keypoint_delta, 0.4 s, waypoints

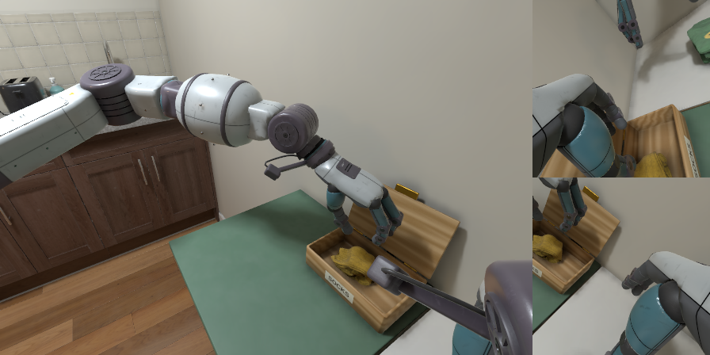R 218 345 147, 0 100 0, 75 0 66, 119, tips 21 -14 152, 30 130 154, 6 130 155. L 184 381 413, 26 97 1, -79 20 58, 42, tips 21 -27 153, 30 -89 154, 6 -90 154. Camera 1352, -2 51 86, 100 3 0

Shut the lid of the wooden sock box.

R500501499 L489489502535497487532482515t500498500i500503500m500505500
